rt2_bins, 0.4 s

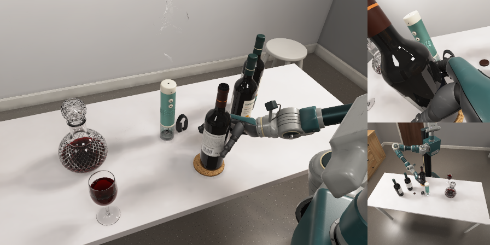R 348 -362 859, 54 69 -49, 78 -63 -2, 96, tips 15 -12 123, 21 106 124, 4 106 125, -13 107 121, -28 104 102. Camera 213 281 1516, 25 -70 -67, -92 -38 6

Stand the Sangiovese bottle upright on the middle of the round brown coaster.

0 76 98 128 128 128 126 0 128 128 128 128 128 128 128 128 128 128 128 128 128 128 128
